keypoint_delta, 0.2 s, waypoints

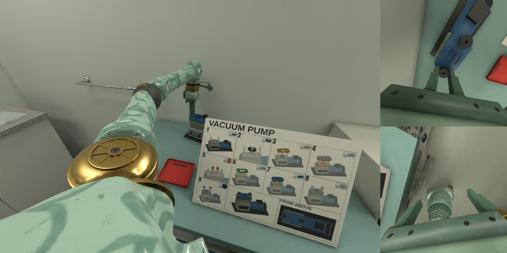R 398 329 -91, 0 100 0, 39 0 -92, 110. L 11 354 686, -1 100 1, -21 0 -98, 22. Base. Head 67 33. Camera 1353, 0 55 84, 100 0 0

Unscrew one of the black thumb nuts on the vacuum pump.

R500500500 L502500499503499504498499495 B500500500
